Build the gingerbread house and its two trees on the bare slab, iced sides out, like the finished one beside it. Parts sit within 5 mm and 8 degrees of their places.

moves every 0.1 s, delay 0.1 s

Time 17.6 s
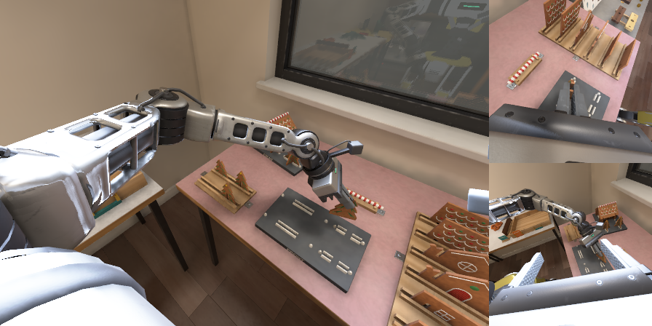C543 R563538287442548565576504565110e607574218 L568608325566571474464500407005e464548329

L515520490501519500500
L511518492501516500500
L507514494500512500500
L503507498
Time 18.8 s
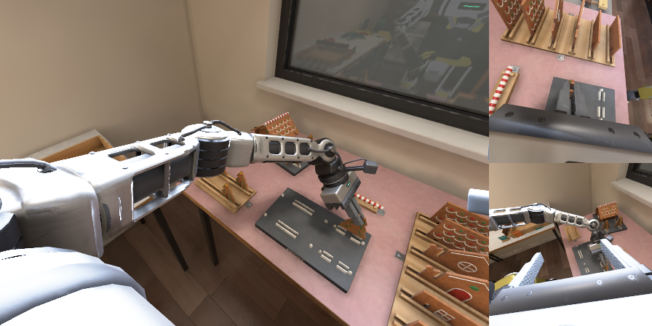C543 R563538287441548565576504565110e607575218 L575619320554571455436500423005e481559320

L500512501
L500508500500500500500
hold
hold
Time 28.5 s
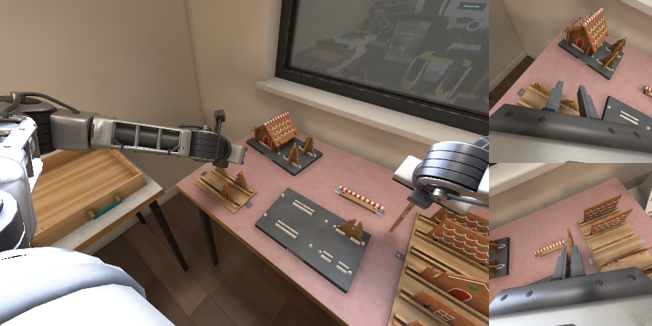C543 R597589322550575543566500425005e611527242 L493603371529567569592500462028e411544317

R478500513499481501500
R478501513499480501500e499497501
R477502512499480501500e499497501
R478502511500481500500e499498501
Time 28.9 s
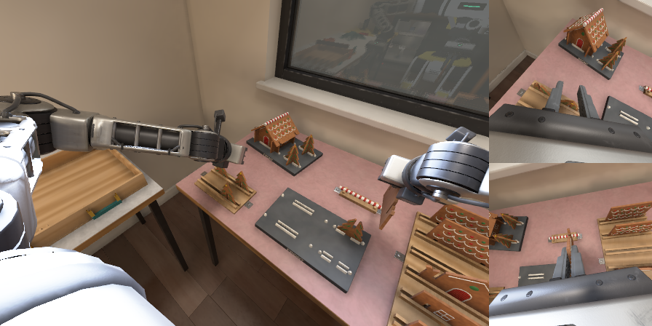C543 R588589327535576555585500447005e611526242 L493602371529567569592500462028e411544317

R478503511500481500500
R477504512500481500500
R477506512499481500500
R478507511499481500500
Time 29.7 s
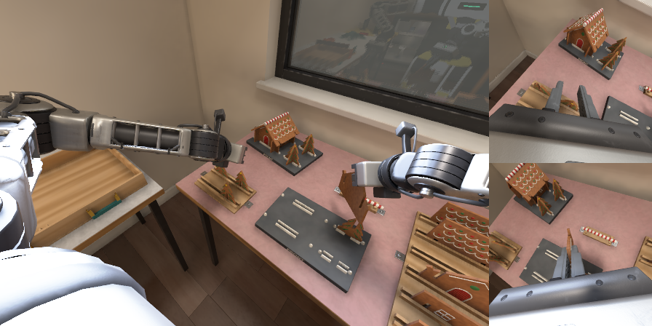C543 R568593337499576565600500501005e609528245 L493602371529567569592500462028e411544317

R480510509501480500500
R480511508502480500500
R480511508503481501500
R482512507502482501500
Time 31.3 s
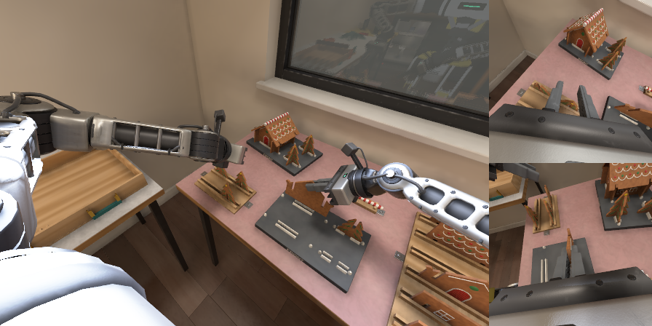C543 R545611345441564550565500576005e598556252 L493603371529567569592500462028e411544317

hold
R500505500
R499510500500499500500
R499513500
R500512500
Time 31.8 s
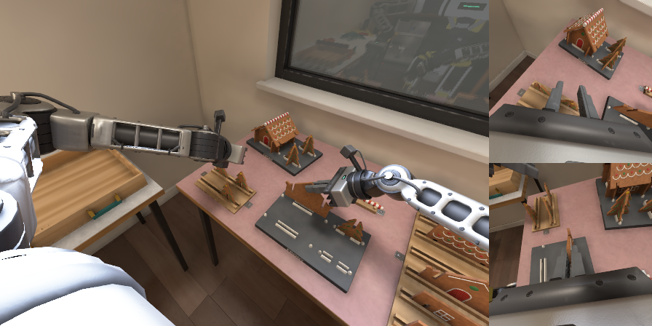C543 R545614345441564549564500577005e597558252 L493603371529567569592500462028e411544317

R500508500
hold
hold
hold
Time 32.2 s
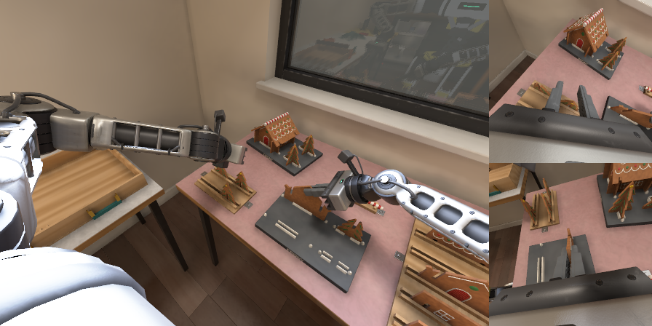C543 R545617345441564549564500577005e595560252 L493603371529567569592500462028e411544317

hold
hold
R500500500500500500523
hold
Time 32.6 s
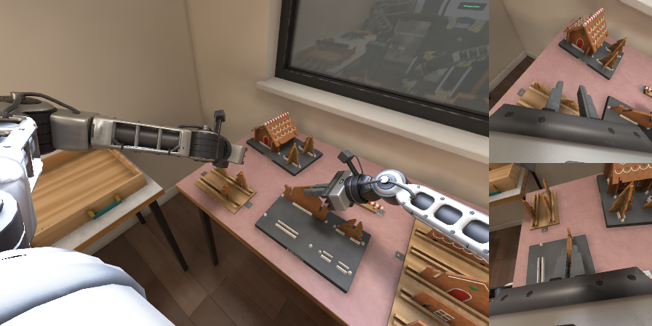C543 R545617345441564549564499577005e595560252 L493603371529567569592500462028e411544317

hold
hold
hold
hold
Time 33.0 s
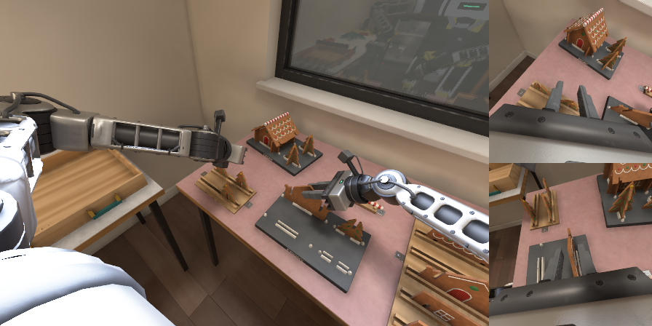C543 R545617345441564549564499577028e595560252 L493603371529567569592500462028e411544317

hold
hold
hold
hold
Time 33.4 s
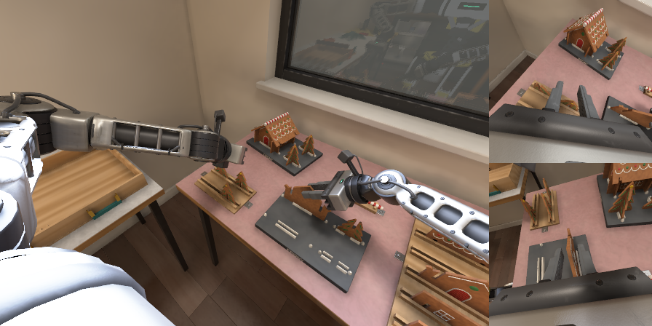C543 R545617345441564549564499577028e595560252 L493603371529567569592500462028e411544317

hold
R508490494 L503503497497496501500
R516479487501500501500 L507507494493491502500
R527474481503500504500 L510508493492487503500
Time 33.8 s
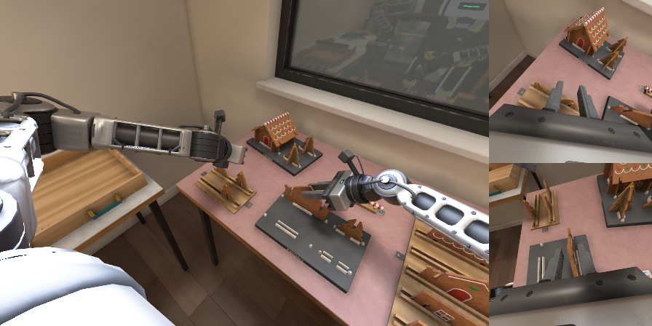C543 R546615344441564549564500577028e597559251 L494603371527568568593500464028e412544318

R534474476506500508500 L509508492492484503500
R540478474506500508500 L508508492493483502500
R542482473505500507500 L508508492494482501500
R543486473504500505500 L508509493497481500500
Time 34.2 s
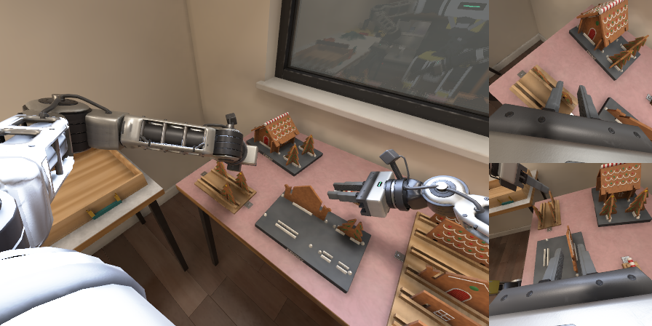C543 R560605335436556554564500577028e609558237 L497607368510576564599500485028e422547323

R544488473 L508509493500480500500
R544490473 L508509493501480500500
R544492473499500500500e512491474 L508509493502481500500
R545494472498500498500e511488475 L508510493503481501500
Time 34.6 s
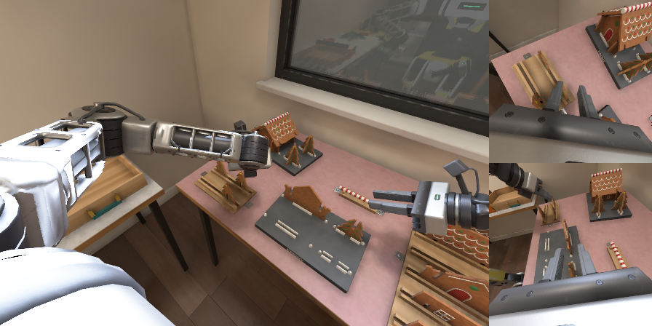C543 R579599323434551556564500576028e616557222 L501610365491578562599500514028e435553326

R546495473497500496500e509487479 L508510493503481501500
R541498476496500496500e506489484 L507510493503481502500
R533501480496500496500e505490490 L506511493504481502500
R519501488497500497500e503494494 L505511494505482502500
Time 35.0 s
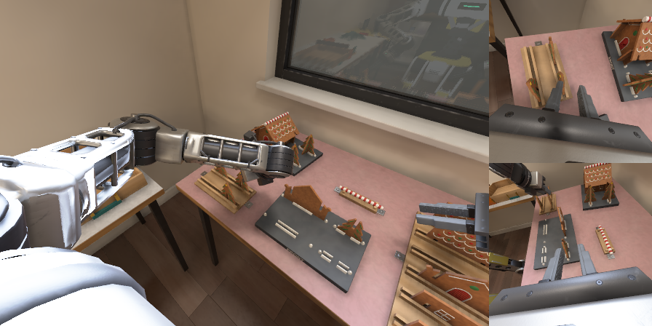C543 R598597312437556554565500576028e620552213 L504615362472575560591500542028e449559326

L504512495505482503500
L502512496504482504500
L501512497504483504500
L498511498504486504500
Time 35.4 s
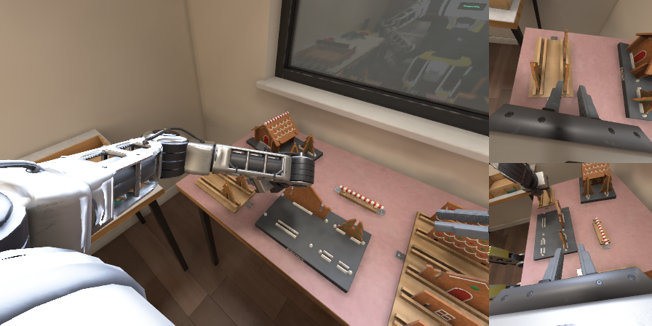C543 R603597309438559552565500576028e620550211 L506619360453569555576500565028e462564323

L497508499503489503500
L498504500502494501500
hold
hold
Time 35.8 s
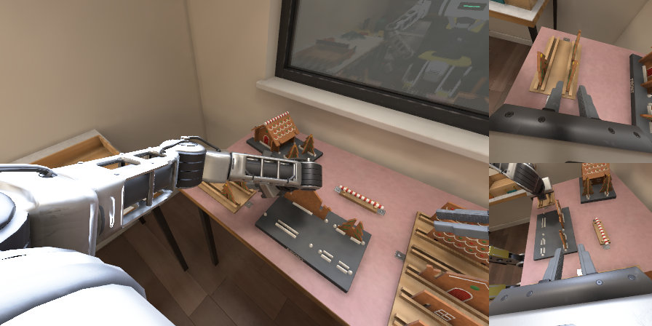C543 R603597309438559552565500576028e620550211 L505623359441564549564500577028e469567320

L495506505
L490511509
L488513509
L490511508
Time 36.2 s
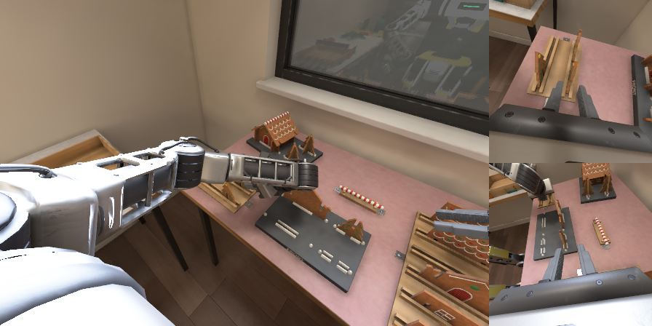C543 R603597309438559552565500576028e620550211 L503625361441564549564500577028e468567320

L491509508e498498502
L493507506500500500500e498498501
L496504504
L499502501
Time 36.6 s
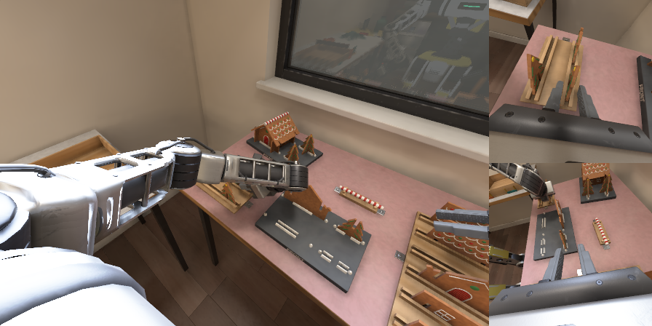C543 R603597309438559552565500576028e620550211 L499629364441564549564500577028e466568321

hold
L501499499500500500472
hold
L500500500
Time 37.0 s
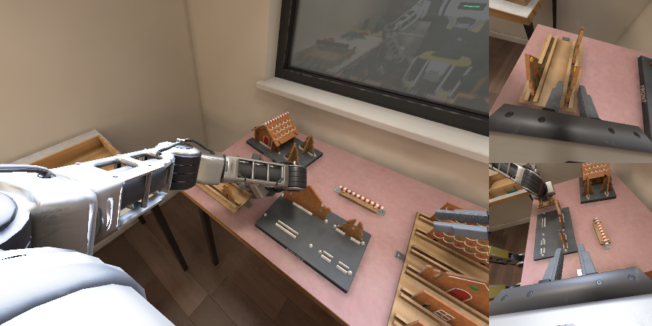C543 R603597309438559552565500576028e620550211 L499630364441564549564500577028e466568320

hold
hold
hold
L501485500500502500500
L504470499500505500500
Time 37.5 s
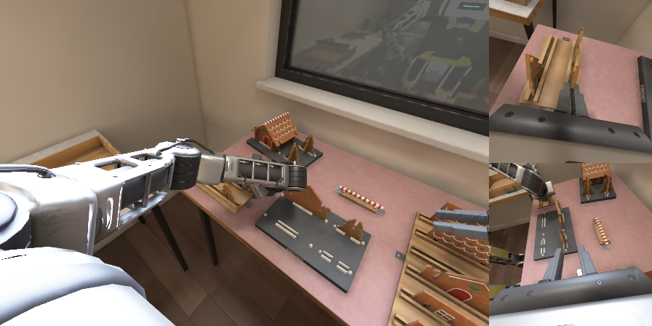C543 R603597309438559552565500576028e620550211 L499630364441564549564500577005e466568321

L510463496500511500500
L517464491500516500500
L523467488500519501500
L527471486500519501500
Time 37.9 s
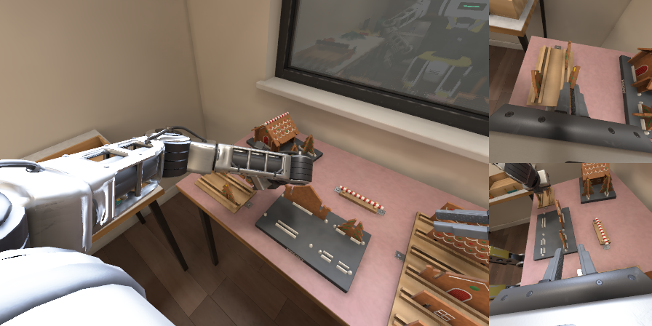C543 R603597309438559552565500576028e620550211 L503616362450565558575500566005e461562324

L530476484500519500500
L532479482500519500500
L533482480500519500500
L534484479500519500500
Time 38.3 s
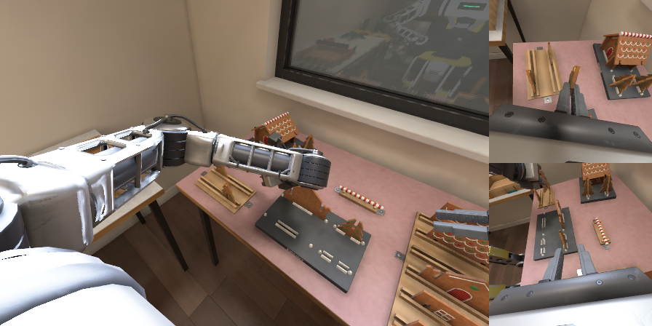C543 R603597309438559552565500576028e620550211 L516605355468564570591500542005e463557326

L535486479500520500500
L536488478500520500500
L536490478500519500500e515490500
L537492477500519500500
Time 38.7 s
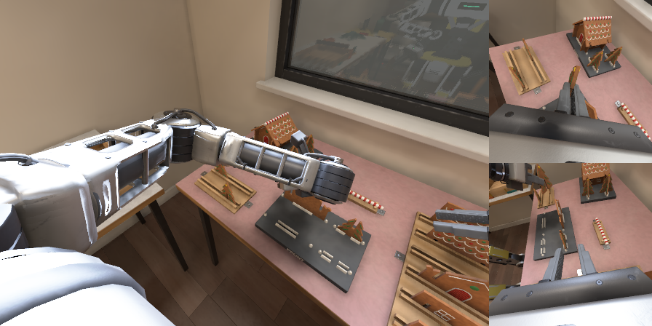C543 R603597309438559552565500576028e620550211 L531598346489564576599500514005e468555326

L537494477500520500500
L537496476499520500500
L537498476499519499500
L537500475500519499500
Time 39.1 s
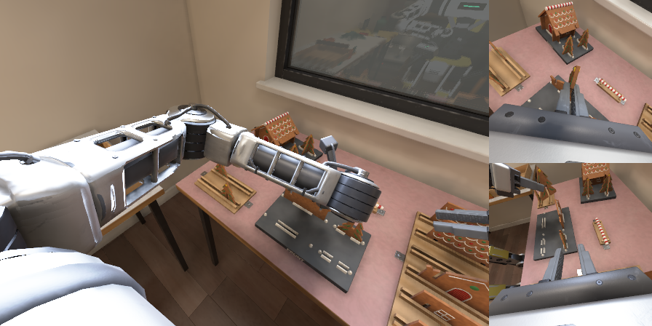C543 R603597309438559552565500576028e620550211 L547596336512564576599501484005e475552325

L536504475500520500500
L536508476500520500500
L533514478500519500500
L529520479500519500500
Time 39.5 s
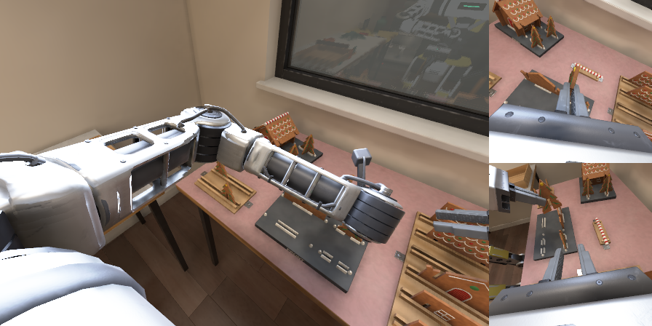C543 R603597309438559552565500576028e620550211 L563597326533564569590500457005e482551323

L520522485499516499500
L510520492499512500500
L504512497500507500500
L501505499
